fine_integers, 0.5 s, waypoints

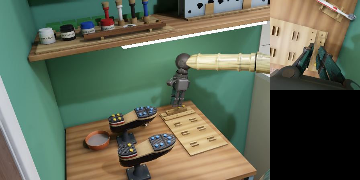R 870 -11 84, -1 21 -98, 100 -3 -1, 18. Base. Camera -200 464 792, 86 -20 -46, -28 -96 -10
87010,-1085,8389,-21335,-20778,-2105,1801,0,0,0

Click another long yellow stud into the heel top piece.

89002,-1504,8192,-21391,-20834,-2193,1802,21,2,2
